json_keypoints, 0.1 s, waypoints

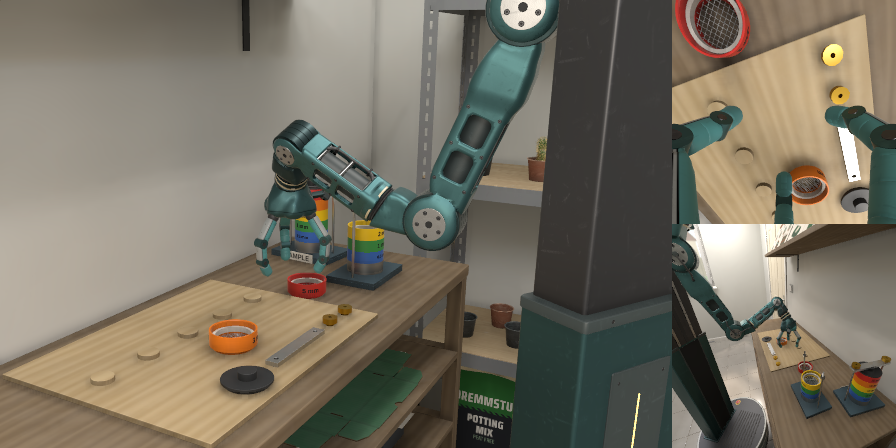R 428 205 114, 0 0 -100, -96 29 0, 91, tips 0 -54 152, 47 27 153, -46 27 152. Base. Camera -692 769 509, 83 -49 -25, -50 -86 2
{"arm": {"points": [428.1, 205.5, 233.6, 481.5, 188.8, 113.8, 375.2, 221.1, 113.4], "thumb": [0.0, -54.2, 152.4], "index": [46.5, 26.9, 152.6], "middle": [-46.5, 26.8, 152.5]}, "base": [0.0, 0.0, 0.000]}

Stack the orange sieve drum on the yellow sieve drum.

{"arm": {"points": [392.4, 268.3, 214.8, 445.9, 250.9, 94.9, 339.6, 285.1, 94.6], "thumb": [0.0, -54.1, 152.4], "index": [46.8, 27.1, 152.6], "middle": [-46.8, 27.1, 152.5]}, "base": [-0.3, 0.0, 0.000]}
